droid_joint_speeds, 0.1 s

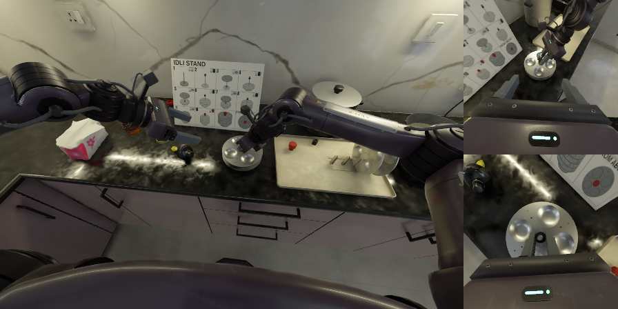R joints 84 28 -90 93 -60 -12 -79, 560 12 951, 31 36 -88, 76 -65 1, 20. L joints -30 101 37 127 -38 20 88, 474 165 1114, 38 -66 -64, -87 -50 0, 90. Torso joints 743. Base. Head 6 52. Camera 131 10 1447, 61 7 -79, 11 -99 0

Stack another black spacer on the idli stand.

[0.00, 0.00, 0.00, 0.00, 0.00, 0.00, 0.00, 0.69, 0.00, 0.00, 0.00, 0.00, 0.00, 0.00, 0.00, 0.18, 0.000, 0.000, 0.000, 0.00, 0.00, 0.00]
